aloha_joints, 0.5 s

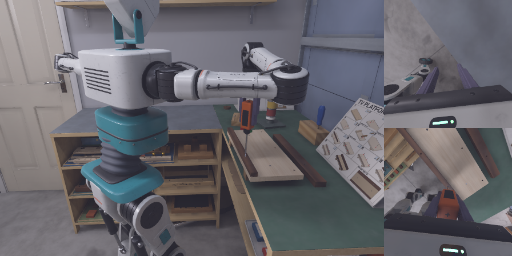R joints 92 69 -78 120 -82 102 53, 372 -306 226, -2 0 -100, -2 -100 0, 42. L joints 68 97 -82 127 84 -78 -44, 297 420 97, 0 0 -100, 96 27 0, 60. Torso joints 389. Base. Camera -416 -759 542, 67 65 -36, 69 -73 -2
[1.186, 1.691, -1.425, 2.209, 1.466, -1.356, -0.761, 0.47, 1.601, 1.205, -1.357, 2.091, -1.425, 1.786, 0.919, 0.33, 0.389, 0.000, 0.000, 0.000]

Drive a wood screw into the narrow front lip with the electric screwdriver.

[1.187, 1.687, -1.424, 2.208, 1.466, -1.360, -0.759, 0.47, 1.581, 1.208, -1.366, 2.095, -1.443, 1.766, 0.916, 0.25, 0.388, 0.000, 0.000, 0.000]
